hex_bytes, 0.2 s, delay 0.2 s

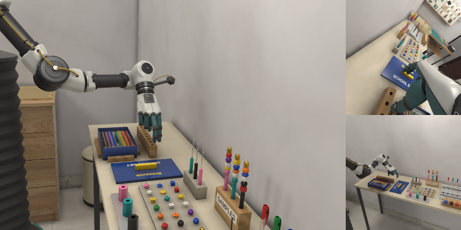R -48 397 1069, 2 100 -1, 30 -1 -95, 91, tips 15 -5 124, 24 99 126, 6 102 125, -10 40 66, -21 39 60. Base. Camera 494, 2 29 96, 100 -5 0

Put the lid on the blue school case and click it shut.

72E9C98AE8097F37FE767801880802802792805800798800800800800800800800800800800
